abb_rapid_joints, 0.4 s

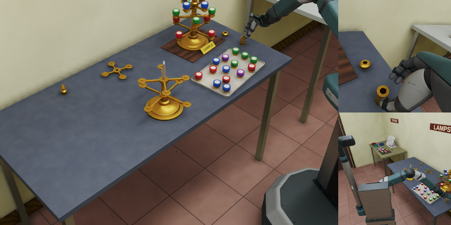R joints 89 61 76 -2 40, 100 -736 72, 39 -23 -89, -51 -86 0, 41, tips 15 19 124, 24 75 126, 7 75 126. Torso joints 630. Base. Camera 1188 944 1240, -27 -70 -66, -93 36 0
MoveAbsJ [89.5,60.9,76.3,-1.9,40.3], vmax, fine, tool0;
g_MoveTo 41.3;
Set_thumb [15.4,18.7,124.1];
Set_index [23.9,75.1,125.6];
Set_middle [6.6,75.0,125.5];
Set_torso [630.5];
Set_base [0.0,0.0,0.0];

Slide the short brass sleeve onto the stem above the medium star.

MoveAbsJ [88.7,65.9,72.1,-2.6,40.3], vmax, fine, tool0;
g_MoveTo 34.7;
Set_thumb [15.4,24.7,124.1];
Set_index [23.9,68.1,125.6];
Set_middle [6.6,69.0,125.5];
